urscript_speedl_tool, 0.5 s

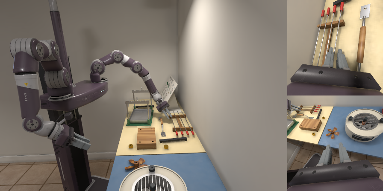R -271 413 644, 72 64 27, 36 0 -93, 26. L 174 575 1231, 47 70 -53, -83 56 0, 15. Base. Camera 631, -2 30 95, 100 5 0

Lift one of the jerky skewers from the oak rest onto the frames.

speedl(in_tool([0.000, 0.000, 0.000, 0.00, 0.00, 0.00]), a=5) # right
rq_move(184) # right
speedl(in_tool([0.000, 0.000, 0.070, 0.01, -0.01, 0.02]), a=5) # left
rq_move(215) # left
set_base([0.000, 0.000, 0.000])
